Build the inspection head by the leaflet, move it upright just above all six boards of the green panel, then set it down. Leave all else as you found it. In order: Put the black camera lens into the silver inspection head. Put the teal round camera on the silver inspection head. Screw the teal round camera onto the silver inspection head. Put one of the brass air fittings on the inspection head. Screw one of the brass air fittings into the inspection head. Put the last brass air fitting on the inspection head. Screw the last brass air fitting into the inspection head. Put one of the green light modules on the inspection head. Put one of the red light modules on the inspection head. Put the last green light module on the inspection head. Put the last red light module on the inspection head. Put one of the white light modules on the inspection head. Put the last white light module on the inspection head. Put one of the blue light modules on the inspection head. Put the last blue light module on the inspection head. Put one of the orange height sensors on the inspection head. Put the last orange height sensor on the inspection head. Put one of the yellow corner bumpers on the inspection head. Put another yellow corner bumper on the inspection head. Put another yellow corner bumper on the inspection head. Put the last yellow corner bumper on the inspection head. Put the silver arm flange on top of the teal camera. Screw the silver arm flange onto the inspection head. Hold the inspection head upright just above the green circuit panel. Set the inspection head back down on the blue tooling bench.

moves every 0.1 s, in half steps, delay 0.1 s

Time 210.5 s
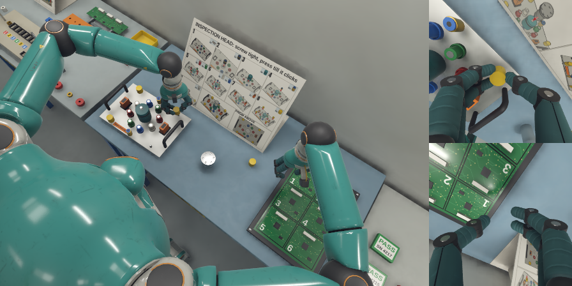C564 R559693320500600500400500501030t500476645i512523647m488523647e561638246 L469709386499600501599501513013t500514645i512485646m488483646e397637394

L508510501499500508500
L506512501
L502512500
L500512500
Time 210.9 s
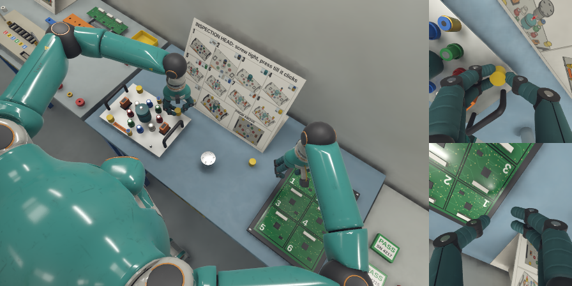C564 R559693320500600500400500501030t500476645i512523647m488523647e561638246 L470711386495600500599505513013t500514645i512485646m488483646e400638393

L500514500
L500516500
L500518500
L500518500
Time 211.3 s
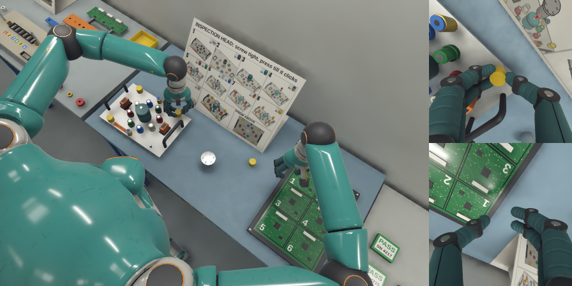C564 R559693320500600500400500501030t500476645i512523647m488523647e561638246 L470714386495600501599505513013t500514645i512485646m488483646e400639393

L500524500
L498524500
hold
hold
